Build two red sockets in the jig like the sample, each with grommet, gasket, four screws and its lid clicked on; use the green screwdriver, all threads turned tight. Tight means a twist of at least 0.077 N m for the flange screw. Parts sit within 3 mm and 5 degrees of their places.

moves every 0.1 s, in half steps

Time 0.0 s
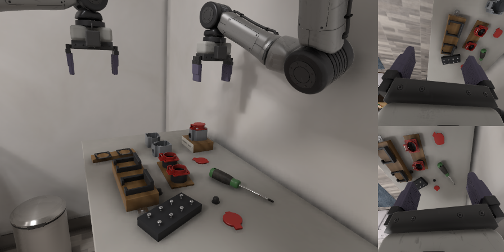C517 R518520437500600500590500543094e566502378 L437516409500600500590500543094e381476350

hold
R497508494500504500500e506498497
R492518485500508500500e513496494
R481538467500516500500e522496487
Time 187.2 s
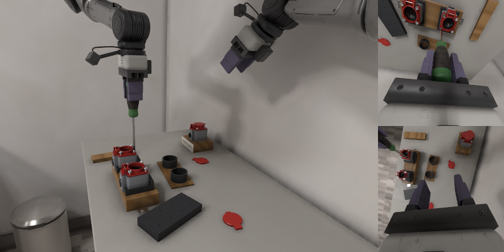C517 R528508412452574547570499572050e568479311 L462531409500600499461501592029e410455464

L498496498500516500500
L498492498500450498500
L500490500500404500500
R500500500 L500494500500382500500
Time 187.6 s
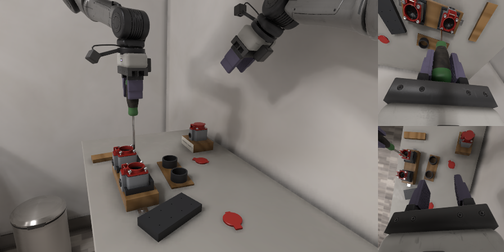C517 R528508412452574547570499572050e568479311 L462530409501600499440501580029e405458462

L500498500502376500500
L500502500502376500500
L500502502500376500500
L500500502500376500500
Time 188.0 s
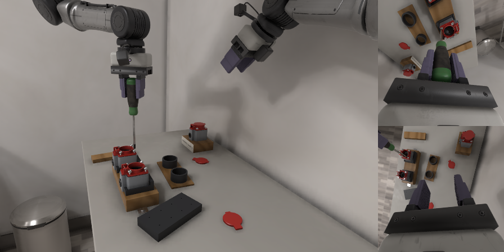C517 R528508412452574547570500572050e568479311 L462530409501600500400501504029e394469451

L498500500500376500500
L500500500500376500500
L500502500500376500500e471538440
L500502500500378500500
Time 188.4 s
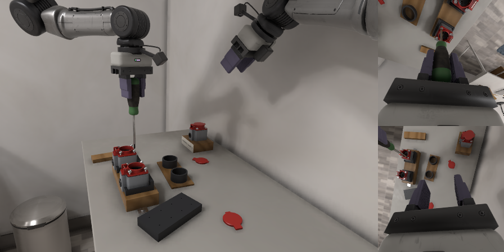C517 R528508412452574547570500572050e568479311 L462530409500600500435500424029e386478438

L500500500500378500500
L498500498500376500500
L500500498500376500500
L500500500500376500500
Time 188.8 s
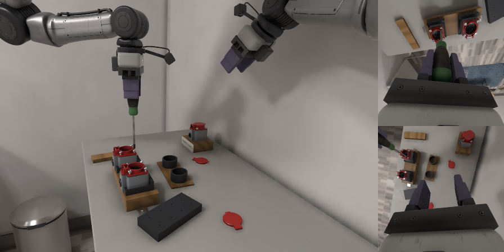C517 R528508412452574547570500572050e568479311 L462530409500600500519500402029e381485423

L500500500500376500500
L500500500502376502500e498528417
L500500498500378502500
L502500500500378500500
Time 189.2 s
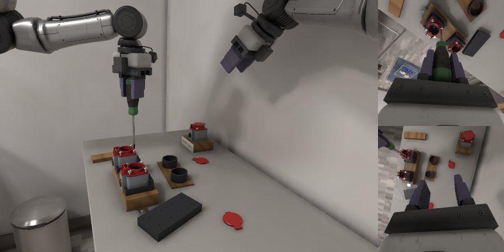C517 R528508412452574547570500572050e568479311 L462530409499600500589501454029e381491405

L502500498502376500500
L502500498502376500500e521518398
L502500498500376500500
L502500500500378500500
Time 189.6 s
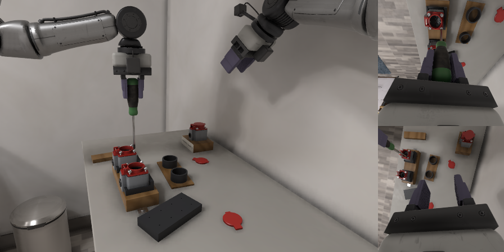C517 R528508412452574547570500572050e568479311 L462530409500600499591501540029e385495383

L502500500500378500500e547502394
L502500500502378500500
L502500502502376500500e563490397
L502500500500376500500
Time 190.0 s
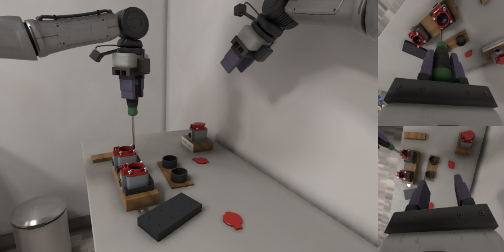C517 R528508412452574547570499572050e568479311 L462530409500600499536501593029e397494361

L502498500500386500500e576478412
L502498500500426502500
hold
L501500504502496500500
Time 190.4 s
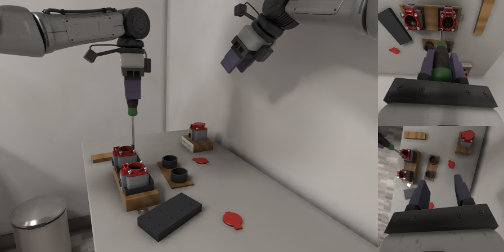C517 R528508412452574547570500572050e568479311 L462530409500600499471501596029e408491349

hold
hold
L502506500500506500500
L502514500500518500500
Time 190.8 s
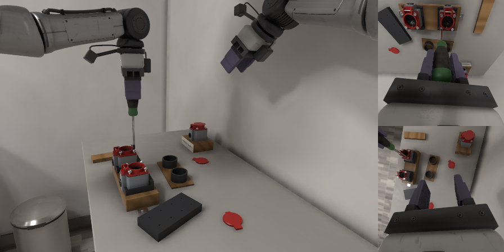C517 R528508412452574547570499572050e568479311 L462531409500600500472500596029e407491349

L502512500500558498500e456514545
L500508500500598498500e431520577
L500508500500620498500e422518599
L500508498500624498500e429512606
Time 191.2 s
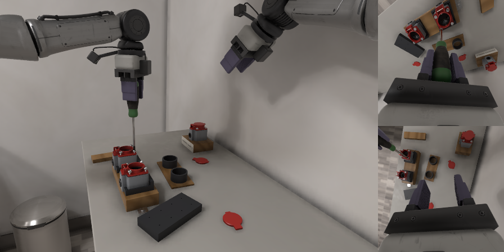C517 R528508412452574547570500572050e568479311 L462531409500600499530501595029e396495363

L500508498500626500500e438506609
L500508498500626498500e446500609
L500508500500626498500e456492610
L500506500500626498500e466488608
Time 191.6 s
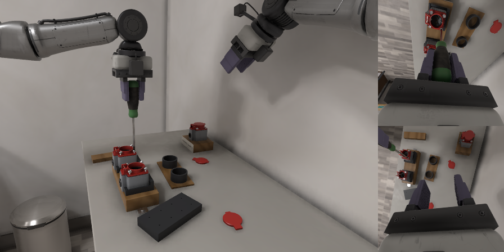C517 R528508412452574547570499572050e568479311 L462532409499600499593501536029e385495385

L500506500500626500500
L500506500500626500500
L500506500500626498500
L500506500500626498500e493472598
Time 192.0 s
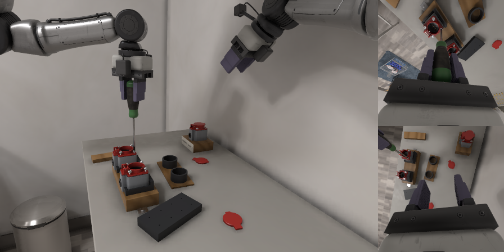C517 R528508412452574547570499572050e568479311 L462532409499600499591501459029e381491406

L500506500500626500500
L500506500500624500500
L500506500502624498500
L500506500502626498500
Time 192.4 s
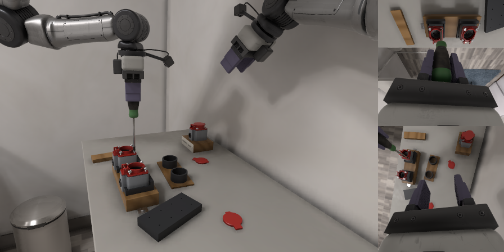C517 R528508412452574547570499572050e568479311 L462532409499600500515500401029e382485424

L502506502500626500500
L502506502500626500500e526460577
L502506500500626498500
L500506500502626498500
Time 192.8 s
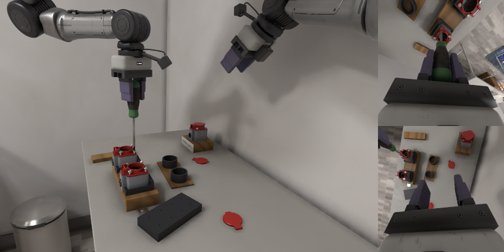C517 R528508412452574547570499572050e568479311 L462532409499600500432500427029e387477439

L502506500502626498500
L502506500500626500500
L502506500500626500500
L502506498500626498500
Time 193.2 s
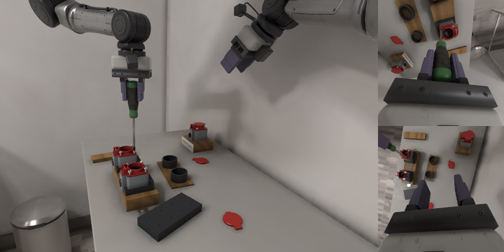C517 R528508412452574547570499572050e568479311 L462532409500600500400500497029e395468452

L500506498500626498500e557448556
L500506498500626498500
L500506498500626498500
L500506498500616498500
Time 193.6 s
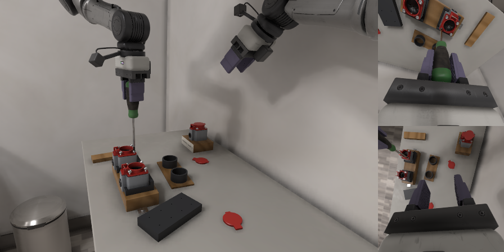C517 R528508412452574547570499572050e568479311 L462532409501600500444501583029e407457463

L500500500500572500500e537470519
L502492500500516500500e491502497
L500488498500450500500e450536475
L500490500500402500500e433552462
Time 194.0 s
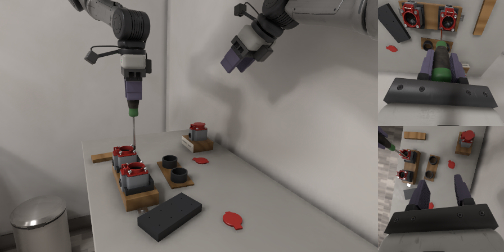C517 R528508412452574547570499572050e568479311 L462531409500600499466501594029e408456463

L500496500502382500500
L500498500502378500500
L500500500502376500500
L498502500500376500500
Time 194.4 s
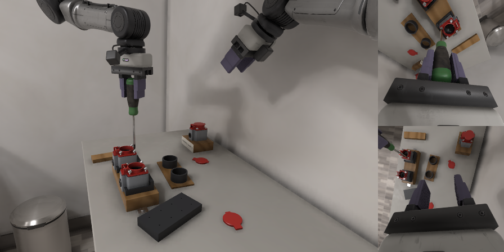C517 R528508412452574547570499572050e568479311 L462530409500600500407500537029e395468453

L500502500500376500500
L500500500500378500500
L500500500502380500500
L500500500502382500500e476532447
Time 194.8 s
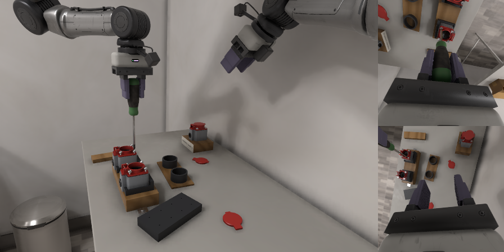C517 R528508412452574547570500572050e568479311 L462530409500600501419500442029e387477440

L500500500500380500500
L500500502500378500500
L498502498500376500500
L500500498502376500500e485532427
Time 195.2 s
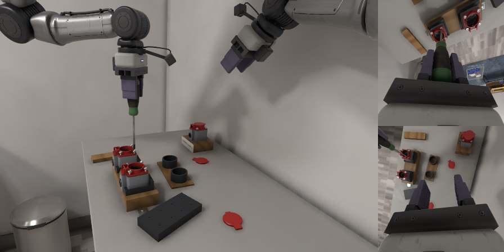C517 R528508412452574547570500572050e568479311 L462530409499600500494500400029e382484426

L502500500502376500500
L502500500500376500500
L500500498500378500500
L500500498502378500500
